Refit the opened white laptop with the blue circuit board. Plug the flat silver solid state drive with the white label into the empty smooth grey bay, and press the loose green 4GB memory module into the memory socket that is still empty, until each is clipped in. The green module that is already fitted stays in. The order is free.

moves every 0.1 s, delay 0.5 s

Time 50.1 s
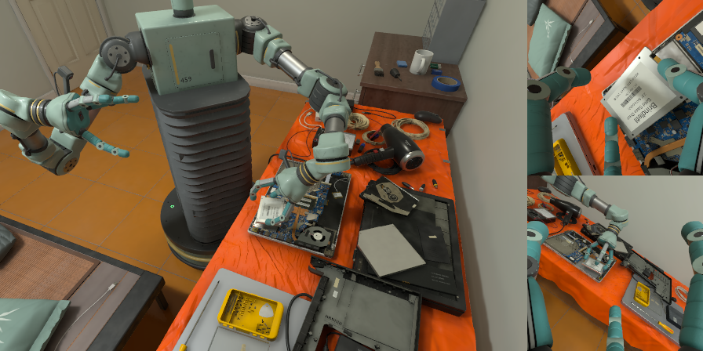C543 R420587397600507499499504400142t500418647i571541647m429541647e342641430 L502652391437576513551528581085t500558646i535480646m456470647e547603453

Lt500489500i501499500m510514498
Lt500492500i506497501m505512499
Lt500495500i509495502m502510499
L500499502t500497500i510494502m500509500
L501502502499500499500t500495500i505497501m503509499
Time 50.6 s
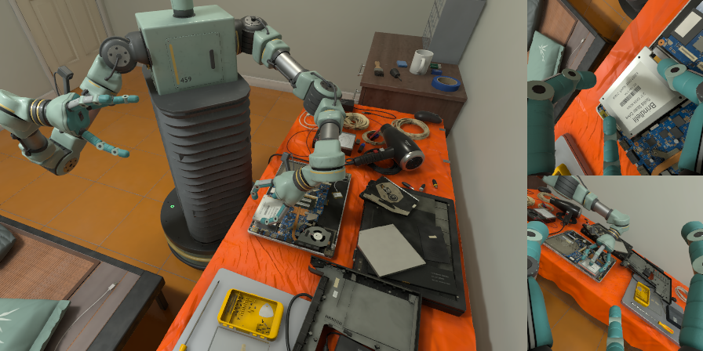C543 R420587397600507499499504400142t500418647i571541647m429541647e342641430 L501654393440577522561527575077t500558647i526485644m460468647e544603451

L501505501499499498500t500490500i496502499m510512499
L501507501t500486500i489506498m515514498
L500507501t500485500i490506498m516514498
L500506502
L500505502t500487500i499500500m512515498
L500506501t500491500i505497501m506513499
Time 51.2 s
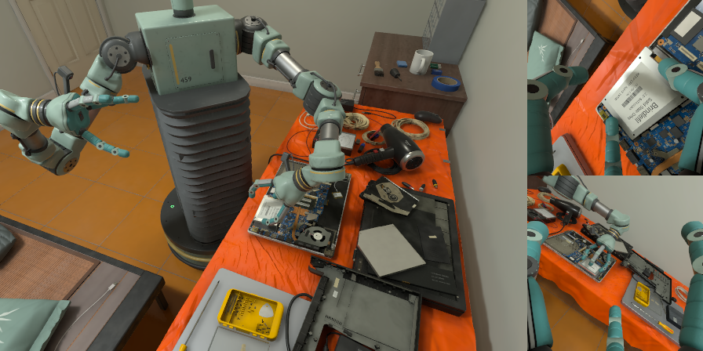C543 R420587397600507499499504400142t500418647i571541647m429541647e342641430 L501655393440577522561527574086t500559646i536479646m456470647e544603451

L500507501t500494500i509495501m503511499
L501509501t500496500i510495502m501509500
L501512502t500497500i508496501m499508500
L501514502t500493500i501499500m502510500
L501515503t500488500i493504498m507514499
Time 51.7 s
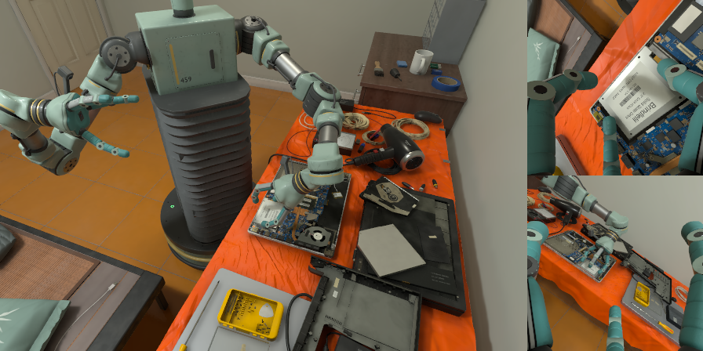C543 R420587397600507499499504400142t500418647i571541647m429541647e342641430 L502658393441578521561526575077t500558647i526485644m460468647e543605451

L501516503t500485500i489506498m510516499
L501514503t500486500i492505498
L501510502t500490501i500500501m505514500e499503500
L500504503t500493501i506496502m501513501
L500500503t500495501i509495502m498511501
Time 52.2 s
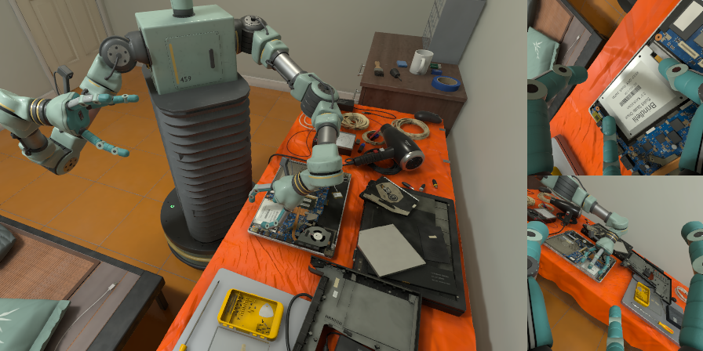C543 R420587397600507499499504400142t500418647i571541647m429541647e342641430 L501659393441578520560526575084t500559646i535480646m462467646e542605450

L500496503t500497501i508495501m496510501
Lt500497501i507496501m496509501
Lt500494501i501499500m500510501
Lt500489500i494504499m507512499
L501498502t500485499i488507497m512515498
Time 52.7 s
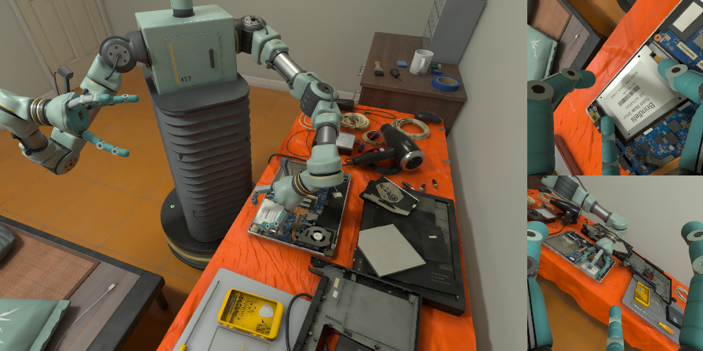C543 R420587397600507499499504400142t500418647i571541647m429541647e342641430 L502659393442578521560524576080t500558646i531482646m462467646e542604450

hold
hold
Lt500488500i500500501m510515498
Lt500490500i504498501m509512499
Lt500494500i509494502m504509499
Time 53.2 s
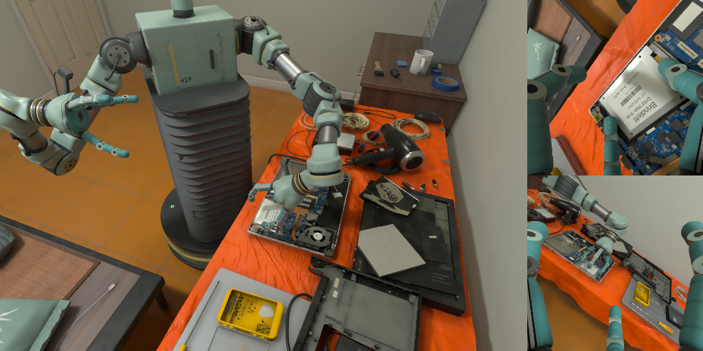C543 R420587397600507499499504400142t500418647i571541647m429541647e342641430 L501658393441578521561526575083t500558647i534480646m459468647e543604451

L500498502t500501500i519489502m494503500
Lt500505500i524486502m487499500
Lt500506500i520489501m485499500
Lm486497500
L501500501m489500499
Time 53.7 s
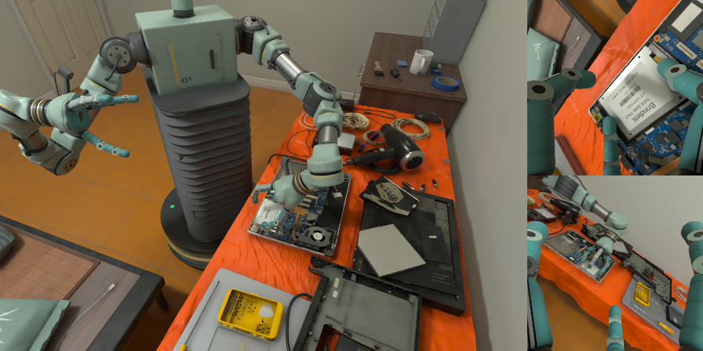C543 R420587397600507499499504400142t500418647i571541647m429541647e342641430 L502658393441578521561526575080t500558647i530483645m460468647e543604451

Li502499499m489500499
Lm488500498
Lm488500498
Lm487500498
L501499501m487499498
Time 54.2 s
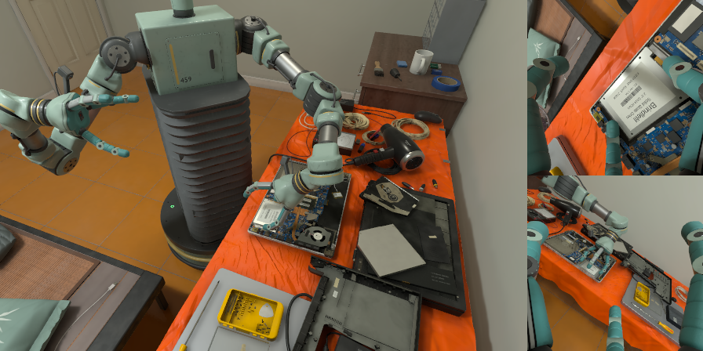C543 R420587397600507499499504400142t500418647i571541647m429541647e342641430 L502658393441578521561527575109t500564647i555469647m449468647e544604451

L501496502m487499498
L502487504m487498498
L504476509m488498498
L508462519m492497498
L513451530m504499501
L518449541m509500501
L521451546m509501502
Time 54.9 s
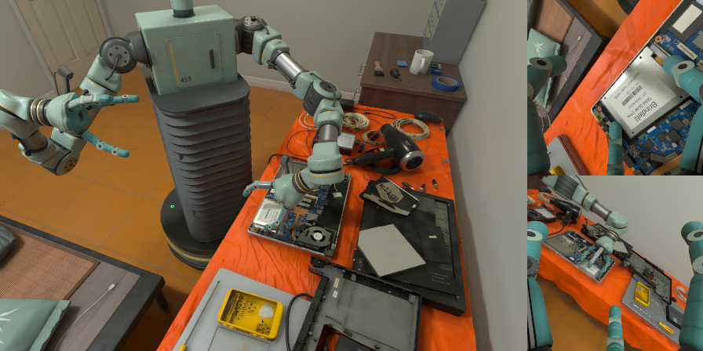C543 R420587397600507499499504400142t500418647i571541647m429541647e342641430 L502657393441578521561527575113t500564647i555468646m442470646e544603451

L522456548
L521459546
L518464540
L513470532
L508481520
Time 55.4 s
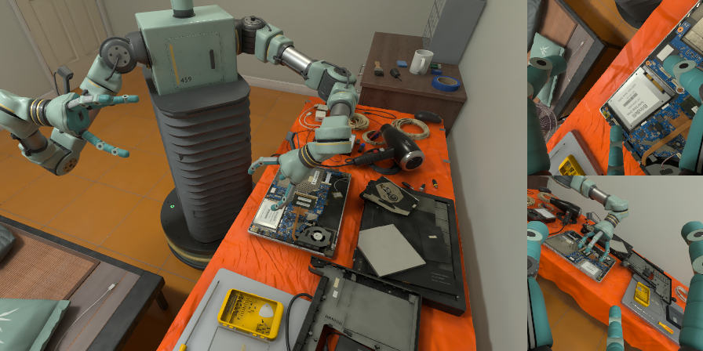C543 R420587397600507499499504400142t500418647i571541647m429541647e342641430 L508637407441578520561526575113t500564647i555468646m443468646e558594462

hold
hold
hold
hold
hold
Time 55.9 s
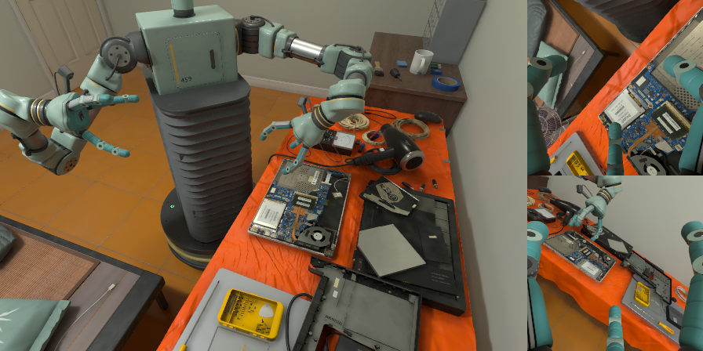C543 R420587397600507499499504400142t500418647i571541647m429541647e342642430 L514625420441578520561526575112t500564647i555468646m444468647e569586475

hold
hold
hold
hold
hold
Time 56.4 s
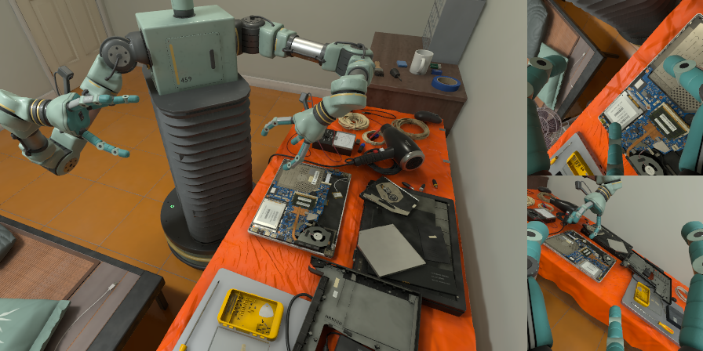C543 R420587397600507499499504400142t500418647i571541647m429541647e342641430 L514625420441578521561526575112t500564647i555468646m444468647e569586476

hold
hold
hold
hold
hold
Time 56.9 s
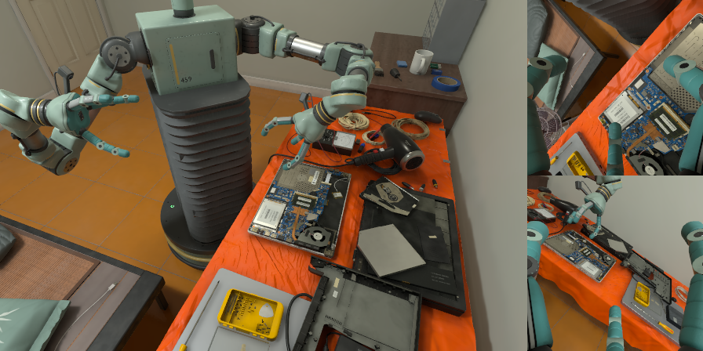C543 R420587397600507499499504400142t500418647i571541647m429541647e342641430 L514625420441578521561526575112t500564647i555468646m444468647e569586475

done
